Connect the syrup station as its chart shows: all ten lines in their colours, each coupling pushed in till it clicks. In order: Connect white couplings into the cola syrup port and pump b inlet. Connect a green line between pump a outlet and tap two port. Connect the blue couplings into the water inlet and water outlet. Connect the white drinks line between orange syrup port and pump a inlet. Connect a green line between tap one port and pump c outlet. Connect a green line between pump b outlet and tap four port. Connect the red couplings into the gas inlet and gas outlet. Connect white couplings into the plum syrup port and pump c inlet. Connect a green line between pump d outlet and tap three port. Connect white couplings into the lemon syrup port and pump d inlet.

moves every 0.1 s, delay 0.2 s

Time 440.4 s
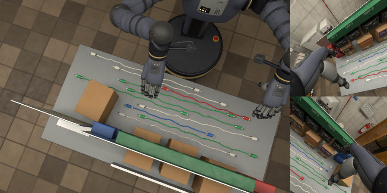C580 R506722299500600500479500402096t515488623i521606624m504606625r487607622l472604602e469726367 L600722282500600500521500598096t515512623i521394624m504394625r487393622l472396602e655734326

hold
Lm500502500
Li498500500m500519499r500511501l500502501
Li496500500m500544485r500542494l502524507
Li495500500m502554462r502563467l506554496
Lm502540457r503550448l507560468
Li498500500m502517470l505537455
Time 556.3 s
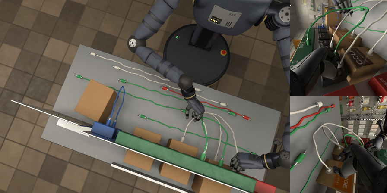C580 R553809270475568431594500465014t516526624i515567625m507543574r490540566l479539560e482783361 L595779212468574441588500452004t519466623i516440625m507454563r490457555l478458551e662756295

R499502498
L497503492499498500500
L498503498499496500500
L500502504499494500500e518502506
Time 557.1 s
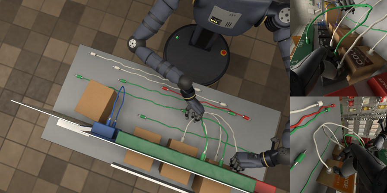C580 R553810269475568431594500465014t516526624i515567625m507543574r490540566l479539560e482783361 L595779212473574438591500459004t518466623i516440625m507454563r490457555l478458551e667756297

R500500500 Lt501478491i504522490
Lt500492498i501508498
Lt500501500i499499500
Lt500502500i499498500
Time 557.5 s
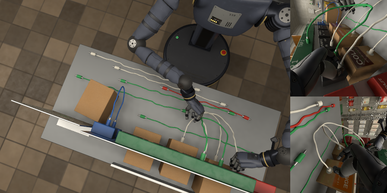C580 R553810269475568431594500465014t516526624i515567625m507543574r490540566l479539560e482783361 L595778212473574438591500460004t518466623i518440625m507454563r490457555l478458551e667756297

Lt500502500i499497500
Lt500503500i499496500
Li499498500
hold
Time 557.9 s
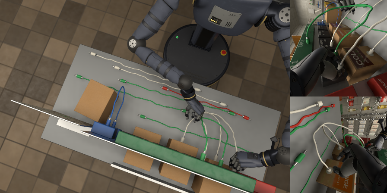C580 R553810269475568431594500465014t516526624i515567625m507543574r490540566l479539560e482783361 L595779213473574438591500459010t518470624i516437625m507454563r490457555l478458551e667756297

L501499502t499502500i500499500m500502503r500502504l500501503
L505492512500499500500i500498500m500501504r500501503
L509485524t498501500m499501507r500502507l501502506
L513479533500499500500r500501504l500501503
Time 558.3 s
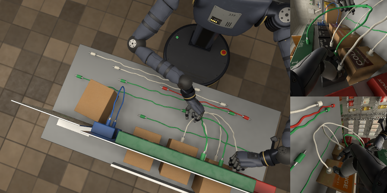C580 R553810269475568431594500465014t516526624i515567625m507543574r490540566l479539560e483783361 L595778214473574438591500460012t517473624i515435625m507456565r490458557l478459552e667756297

L515477537t499501501m500500502
L515478542m500500502r500500502l500500502
R498500501500501500500 L515480546501499500500m500500502e538491524
R494500506500503500500 L519485546500497500500r500500502e539490528
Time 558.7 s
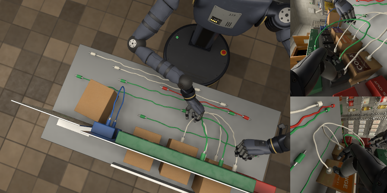C580 R553810269475568431594500465014t516526624i515567625m507543574r490540566l479539560e482783361 L601769228474574438592499461014t516474624i515433625m506456570r490459562l478460556e680755303

R488501513500506500500 L523493544500495500500m500500502r500500502l501500501e539490532
R479503522500511500500 L526508535500490500500m500500502l501500501
R472505529500515500500 L530521524500485500500m500500502
R470504531500516501500 L533530517500483500500m500500502r500500501l500501501
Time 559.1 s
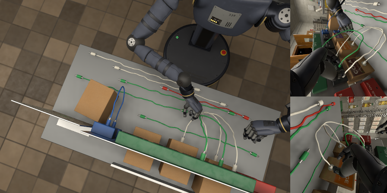C580 R549810273470568433591500459014t516526624i515567625m507543574r490540566l479539560e481785363 L610765247478573436594499467014t516474625i515433625m506457572r490459565l478460558e697751315

R471504530500516501500 L534534515499482500500
R470505528500517500500 L533535513499481499500
R467505527500518500500 L531535510499481499500
R466506525500518501500 L528536506499481500500
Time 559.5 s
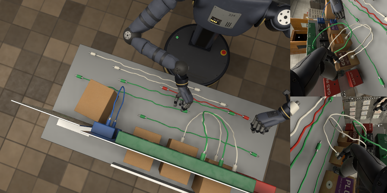C580 R536812287455568442579500439014t516526624i515567625m507543574r490540566l479539560e476790375 L625778254496573431600499493014t516474625i515433625m507457574r490459566l478461559e710748331

R466506522500518501500 L526537503499481500500
R467506518500518501500 L525539500499481499500
R467505514500518501500e496499513 L524539496498481499500
R471505510501516501500 L521538493498481499500
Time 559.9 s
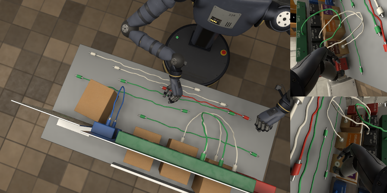C580 R521814297442568455561500420014t516526624i515567625m507543574r490540566l479539560e473793386 L638794257516572432598498521014t516474625i515433625m507457574r490459566l478461559e715745340

R475505506501514500500 L518536491499482499500
R476506500500516500500 L513531487499482499500
R474505495500518501500 L508525483498482499500
R477505488500519501500 L502520479498482499500
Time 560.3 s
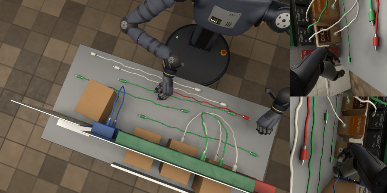C580 R508816302433568470540500409014t516526624i515567625m507543574r490540566l479539560e471793391 L647810254535570438589497546014t516474625i515433625m507457574r490459566l478461559e714748338

R480505481500519500500 L498515475499481499500
R484505475500518500500 L494510471499481499500
R487503470500518501500 L490507469499481499500
R489503468500518501500 L488504468498481499500e464523468
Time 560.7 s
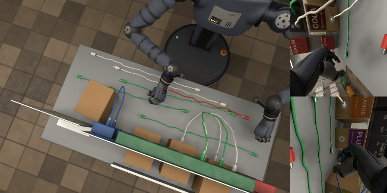C580 R499819297427568491513501401014t516526624i515567625m507543574r490540566l479539560e476796385 L648818245551569449572498569014t516474625i515433625m507457574r490459566l478461559e707759329

R490503467500517500500 L487503467498481499500
R490504468499517500500 L487502467498481500500
R490503469499516501500e524492466 L488503470499482500500
R491502474500514501500 L490502474499485499500
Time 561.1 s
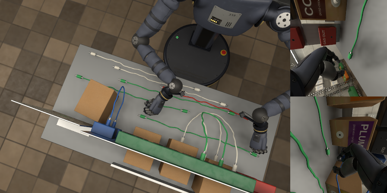C580 R494820284427567511487501401014t516526624i515567625m507543574r490540566l479539560e487797371 L644821231564568464550499587014t516474625i515433625m507457574r490459566l478461559e693769316

R493501480500510500500 L492501480499489499500
R497501489499505500500 L495500489499494500500
hold
hold
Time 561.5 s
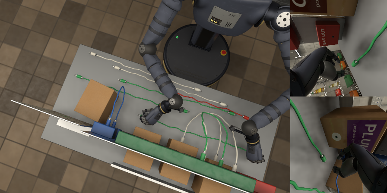C580 R490821274430567524468501405014t516526624i515567625m507543574r490540566l479539560e496794358 L641822222571567477531500595014t516474625i515433625m507457574r490459566l478461559e676775307

R500500501500500500500
R500500500
L500500500
hold
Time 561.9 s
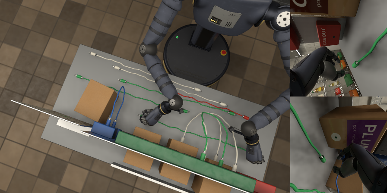C580 R490822274430567524467500405014t516526624i515567625m507543574r490540566l479539560e497793357 L640821221571567477531500595014t516474625i515433625m507457574r490459566l478461559e675775306

hold
R500509500 L501508504500505500500
R500518500 L501518507501509500500
R501524500 L502525508501509500500
R501526500499500500500 L501526506500508500500
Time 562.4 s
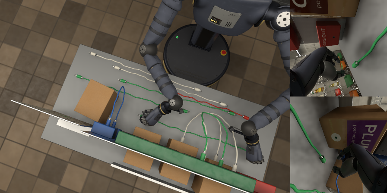C580 R490823274430567524468500405014t516526624i515567625m507543574r490540566l479539560e497794357 L640823222570567475534500594014t516474625i515433625m507457574r490459566l478461559e676775307

R500525500 L500524503500505500500
R500520501 L500519501
R500511500 L499511500
L500504501
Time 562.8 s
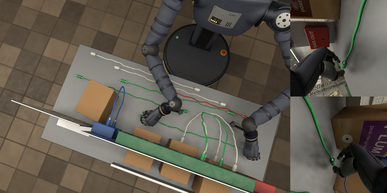C580 R490833274430567524467500406014t516526624i515567625m507543574r490540566l479539560e500797359 L641833224567567468544499590014t516474625i515433625m507457574r490459566l478461559e679778311

hold
hold
Rt500503500i500497500 Lt500495500i500503500
Rt500504500i500496500 Lt500494500i500504500
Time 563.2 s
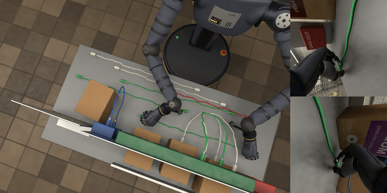C580 R490836274430567524467500405014t515526624i515567625m507543574r490540566l479539560e501798359 L641836224567567468544499590014t515474625i515433625m507457574r490459566l478461559e679780311

Li500504500
Rt500499500i500501500 Lt501494499i501505499
Rt500506498i501493498m500500499r500500499l500500499 Lt501488496i502512496m500500497r500500497l501499498
Rt499501500i500498500m499500500r499500500l500499500 Lt500494499i500505499
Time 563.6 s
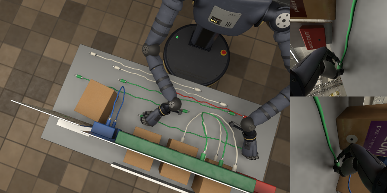C580 R490836274430567524467500405009t516530624i515564625m507543574r490540566l479539560e501798359 L641836224567567468544499590007t515469625i515437625m507457574r490459566l478461559e679780311

Rt500506499i501494499r500500499l500500499 Lt500496499m500500497r500500497l501499497
Rt502516495i503485495m500500497r500500497l500500498 Lt500495499i500505499m500500497r500500497
Rt503526490i504475489l501500497 Lt501496499i501505499m500500497l500500498
Rt503523491i504477490m500500497r500500497l501500497 Lt500497499i500503499m500500497r500500497l500500498
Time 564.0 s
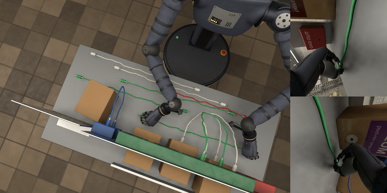C580 R490836274430567524467500405005t515532624i516562625m506543574r490540565l479539559e501798359 L641836224567567468544499590005t515467624i515438625m507457571r490459563l479460557e679780311

Rm500500497r500500497 Lr500499498
R501506501t505523491i497477489m500500497l501500498 L500502499r500499499
R501509501t508524490i494477489m500500497r500500497l500500498 L500503499t500495499i501505499
R500508502t512524490m500500497l500500498 Lt501491497i502509497m500500499
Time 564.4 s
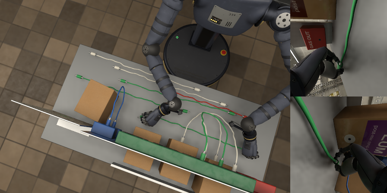C580 R490835273429567523467498406000t511535622i526557624m506543569r490540561l479539556e500797359 L641836224567567468544499590005t515467624i515438625m507456568r490459560l479460554e679780311

Lt502485495i503514495m500499498r500499498l500499499
Rt511526489i502477489m500500497r500501498l500501498 L500502500t502482494i503518494m500500497l500499498
Lt502480493i503521492m500500497r500499497
Lt503478491i504523490m500499497l500499498
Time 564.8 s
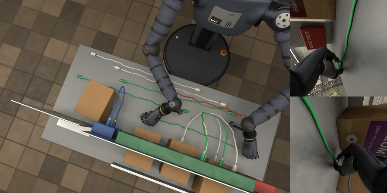C580 R491836274430567523468499405003t515533624i517560624m506543566r490540559l479539553e501798359 L641836224567567468544500590004t515466624i516438625m507456566r490458559l478459554e679780311

R501505500t505526489i500476489m500501499r500501499l500501499 Lt503479492i504521492
Lt502478491i503523490r499499499
Lt503476490i501525489
Rt506526489m500501499r499501499l500501499 Lt505474489i504526488
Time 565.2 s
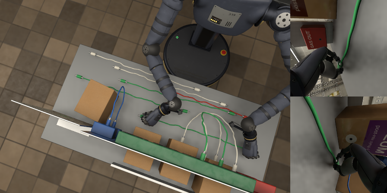C580 R490836274429567523467499405003t517533624i520560625m506544564r490541557l478540552e501798359 L641836224567567467544500590003t515465624i519439625m507455563r490458557l478458552e679780311

R500501501 L500499500e502496499
R501489504 L501487504e508490500
R503474510 L503473509t503477490i504523490l500500499
R506463519 L507463519t502485495i502515495m500500499r500500499
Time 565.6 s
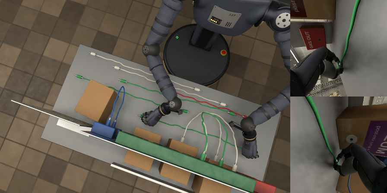C580 R491836274430567524468499405004t517533624i518560625m506545563r490542556l478542551e501798359 L641836224567567468544499590004t515466624i516439625m507455563r489457556l478458551e679779311

R509463529e482498510 L511462529t502490497i500511497
R513474540e483503517 L514472538t503489496i498513495
R516485548e486508522 L516485545500500500500t503485495i502517494
R517492553 L517492548t501482494i503520493
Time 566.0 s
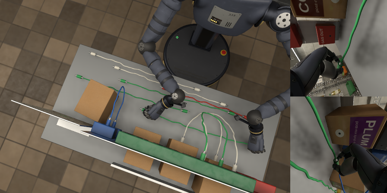C580 R494821283430567523468499405004t520533624i517560625m506545562r490542556l478542551e495797362 L644821234566567467544500590004t516466624i516438625m507455562r490457556l478458550e688773313

R518493553501500500500e497517527 L518493548t501479492i504522491m500500501
R518493551501498500500t500526489r500501500e519534537 L517492547500500500500t501476490i504524489
R516491549501496500500e534542544 L516491545501501500500t501474489i505527488
R512488539501491500500e527532541 L512489535501503500500t502474489i501527487
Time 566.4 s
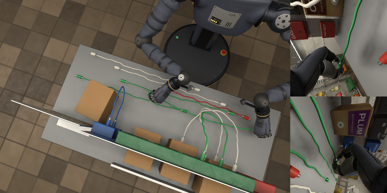C580 R501818303430568522469499405004t521533624i517560625m506545562r490542556l478542551e490802373 L650818252566567467545500589004t517466624i516439625m507455562r490457555l478458550e700766323

R508485526501486500500e514518533 L508486524501505500500t506476490
R504485515501482500500t499523490i502478490e508511528 L503485514501507500500t509477491i502524489
R502486509501481500500t499520492i502481492r500501499e500506523 L501485508501507500500t508481493i503519492
R501487503500481500500t499514495i496485494e490499516 L500485504500507500500t506487496i502513496m500500499
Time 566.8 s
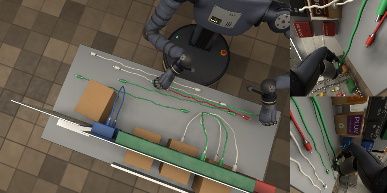C580 R507812319428568510486500401004t521533624i518560625m506545562r490543556l478542551e500815390 L655812268564568463550500586003t513465624i516439625m507455563r490457555l478458550e709758332

R501487499500481500500t505514496i491484493 L500484502500508500500t503489496i501511496
R500490493501481500500t507515495i499484493 L500479500500511500500t500489496
R498492488501481499500t504518494 L499473499501514500500
R497491486500481499500t501520492i503483493 L499469498501515500500
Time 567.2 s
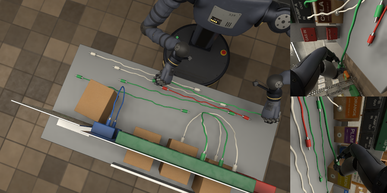C580 R507806319428568490514501401005t518533624i516560625m506545562r490543555l478542550e497816398 L655805269559568456560499580005t519466624i516439625m507455562r490457555l478458550e713751337

R496490487500481499500t499522491i503480492 L499468498500516501500t499487496i502512496m500500501
R494489490500481499500t499524490i504477490 L499471499500515501500t499484495i502515495
R493486492500480499500t499525490i505476490 L499474500501513501500t500481493i503518493
R494484495500480499500t499524490i504475489 L498476501501512500500t500483494i503517494
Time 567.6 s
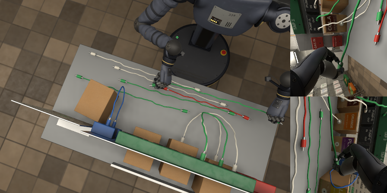C580 R506802313434569471542501409004t521534623i516561624m506545562r490543555l478542550e488811400 L654792268547568444577499564005t518466624i516439625m507455562r490457555l478458550e718740346

R495482498500481498500 L497476502501511500500t500482494i503519493
R497480501500481498500 L495476503500511501500t500485495i503516494
R499478503500481499500 L493475502500512501500t500482494i503519493e502492513
R503477505500480499500t498523490 L491473501500513500500t500479492i504522491
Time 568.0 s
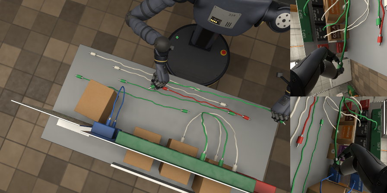C580 R504795310446570453566501425003t520535623i516561625m506545562r490543555l478542550e477802404 L652782268537569437587499550004t517466624i515439625m507455563r490457555l478458550e720732355

R507476505501480499500 L489472500501514500500t500480493i504521492
R510475501501481499500 L484470497501516500500t499484494i503518493
R513475494501482499500 L479467493501517501500t498489496i502513495m500500499
R515475480500484499500 L472466489501518501500t498490497i501512496
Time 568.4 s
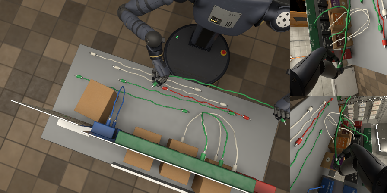C580 R507785312462571440585501447003t520535623i516561625m506545562r490543555l478542550e468792407 L648770269524569432595499531004t517466624i516439625m507455563r490457555l478458550e720729359

R515475467500488499500t497521492i505476490 L466466486501518501500
R513479464501493499500t497522491i505475489 L461468483501517500500t500487496i502513496
R512484467501497500500t497523490i505474488 L459470481501515500500t501488496i502512496m499500501
R510487471500499500500 L458471482500514501500
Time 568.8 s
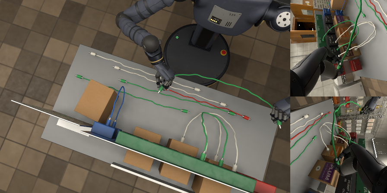C580 R514774302476571434594500466003t519535623i515561625m506545562r490543555l478542550e466786393 L634755264504570429600500506005t515467624i516439625m507455562r490457555l478458550e718737347

R508488474t498517494i504480492 L457471482500514501500
R509487472t500514495i503483493 L456472482500514500500
R510487467t501512496i502484494e516493466 L457474480500514500500
R507491459t503515495i501483493 L461482474500512500500e456493465
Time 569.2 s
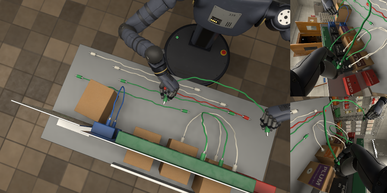C580 R518769291477572434594500467004t515534623i517561625m506545562r490543555l478542550e471783377 L618744256490571430599500486005t515466624i516439625m506455563r490457555l478458550e701753319

R503497452t503518493i502480492 L466491468500509500500t500486496i502515495
R497505452t504520492i503479491 L473502464500505500500t501483494i503517493
R491513456t504523491i504477490 L480512461t501480493i503520492
R488518462t505525490i505475489 L486517463t502477491i504523490
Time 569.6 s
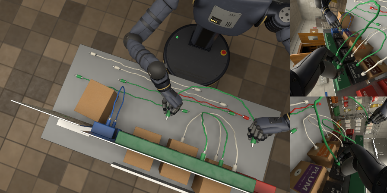C580 R521766271477572434594500467004t514534623i516560624m506545562r490543555l478542550e478779363 L599736244477571434595500468005t515466624i516439625m506455563r490457555l478458550e681751302

R488518468i502474488 L489518468499500501500t503474489i505525489
R490518475t506525490 L492518475t503473488i505526488
R492517480 L494518480t503474489
R494516484 L495516483t502476491i504524490
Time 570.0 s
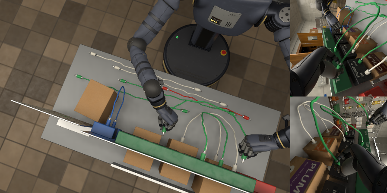C580 R516773255477572434594500467004t513534623i517560625m506545562r490543555l478542550e483777356 L592743229476571434594501467004t515466624i516439624m506455563r490457555l478458550e669752297

R495514487 L495513486t501484495i503516494
R497509492t507526489 L497507492t501490497i500511496m500500499
Lt504490497
Lt505489497
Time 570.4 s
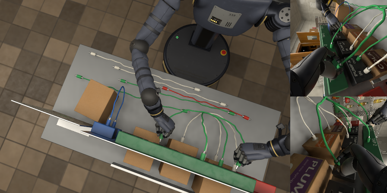C580 R514779248477572434594500467004t513534623i517560625m506545562r490543555l478542550e486778354 L590749222476571434594501467003t513465624i520440625m506455563r490457555l478458550e665754296

L501499501
hold
hold
L500500500
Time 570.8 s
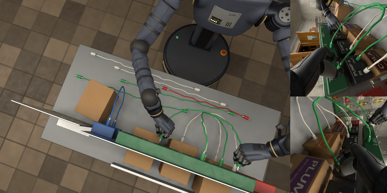C580 R513780248477571434594500467004t516534623i517560624m506545562r490543555l478542550e486778354 L590750221476571433594501467005t516467624i516439625m506455562r490457555l478458550e664754296

hold
hold
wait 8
R501498499497498501500 L498499499503501498500
R501497498495497502500 L497498498505501497500
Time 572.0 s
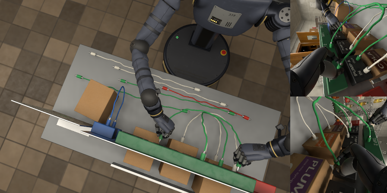C580 R513780248477572434594500467004t516534623i517560624m506545562r490543555l478542550e486778354 L590750221476571433594501467005t516467624i516439625m506455562r490457555l478458550e664754296

R500498497 L497498497
R499499496 L498499496
R499499495 L499499495
R498499494 L498500494
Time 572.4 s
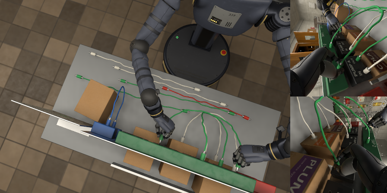C580 R514779247478568430595500469004t516534623i517560624m506545562r490543555l478542550e486779354 L589749221478574437594500466005t516467624i516439625m506455562r490457555l478458550e661752294

R497499493500499500500 L497500493500501500500
R497500493 L497500493500502500500
R498500495499499500500 Lt500486495i501512496m500500501
Lt500483494i502515495
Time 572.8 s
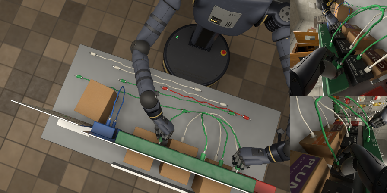C580 R513779244478568430595500470004t518534623i517560624m506545562r490543555l478542550e487777352 L588749218477574437594500466005t517467624i517439625m506455562r490457555l478458550e658750294

R498501498500500500500 Lt500480493i502518494
Lt500478492i503521492
R499501498 Lt501476490i504524490
R499501498 Lt501474489i505526488
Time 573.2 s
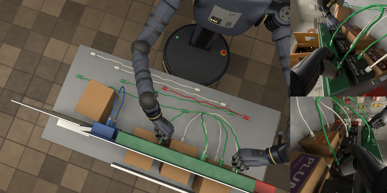C580 R513779244479568430596500471004t519534623i517560624m506545562r490543555l478542550e488777352 L588749217477574437594500465004t517466624i516439625m506455562r490457555l478458550e657750293

Rt500526489
R498501498t500528488i504473487 L499500497t501472488i505528487
R497501495500498500500t501529487i505472486 L498501494500502500500t501471487i505529486
R495501492500496500500i505471486 L498501491500504500500t501470486i505529485
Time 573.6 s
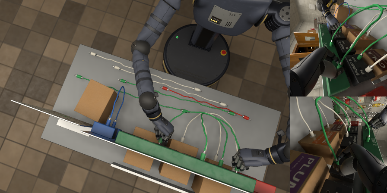C580 R513779244479568430596500471004t519534623i516560624m506545562r490543555l478542550e488777352 L588749217477574437594500465004t517466624i516439625m506455562r490457555l478458550e657750293

R494501490500496500500 L498502489500504500500
R493502489500496500500 L498503488500504500500
R493502488500497500500 L498502488500504500500
R493502488499498500500t497529487 L497502488
